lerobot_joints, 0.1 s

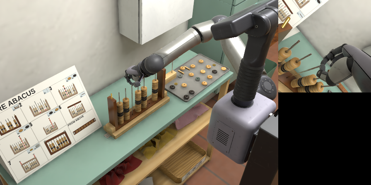R joints 122 19 67 107 -109 -70 92, 509 49 203, 11 -3 -99, 99 1 11, 0, tips 14 32 91, 16 44 92, 6 38 52, -8 36 47. Torso joints 722. Base. Camera -266 753 1086, 54 -52 -66, -69 -72 0
{"j1.pos": 121.7, "j2.pos": 19.4, "j3.pos": 66.9, "j4.pos": 107.4, "j5.pos": -109.5, "j6.pos": -69.5, "j7.pos": 92.4, "grip.pos": 0, "thumb_x.pos": 14.5, "thumb_y.pos": 32.4, "thumb_z.pos": 90.7, "index_x.pos": 16.3, "index_y.pos": 43.8, "index_z.pos": 92.3, "middle_x.pos": 5.5, "middle_y.pos": 37.9, "middle_z.pos": 52.4, "ring_x.pos": -8.3, "ring_y.pos": 35.7, "ring_z.pos": 47.0, "t1.pos": 721.7, "forward.pos": 0.0, "left.pos": 0.0, "turn_left.pos": 0.0}

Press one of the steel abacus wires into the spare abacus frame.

{"j1.pos": 121.0, "j2.pos": 19.1, "j3.pos": 66.2, "j4.pos": 107.5, "j5.pos": -110.4, "j6.pos": -69.1, "j7.pos": 93.2, "grip.pos": 0, "thumb_x.pos": 17.0, "thumb_y.pos": 44.9, "thumb_z.pos": 82.7, "index_x.pos": 18.9, "index_y.pos": 31.8, "index_z.pos": 83.3, "middle_x.pos": 5.5, "middle_y.pos": 37.4, "middle_z.pos": 53.1, "ring_x.pos": -8.3, "ring_y.pos": 35.8, "ring_z.pos": 46.9, "t1.pos": 721.5, "forward.pos": 0.0, "left.pos": 0.0, "turn_left.pos": 0.0}
